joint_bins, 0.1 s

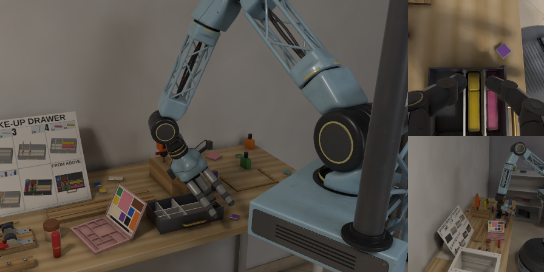R joints 16 47 22 119 -55 52 -103, 535 -91 69, -28 -42 -86, -89 45 6, 26, tips 0 -25 176, 30 123 158, 0 24 179, -30 123 158. Torso joints 537. Base. Camera -289 972 782, 58 -73 -36, -78 -63 3

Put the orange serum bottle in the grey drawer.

132 123 130 129 131 130 125 52 128 127 128 128 128 128 128 129 128 128 128 128 128 128 128 128
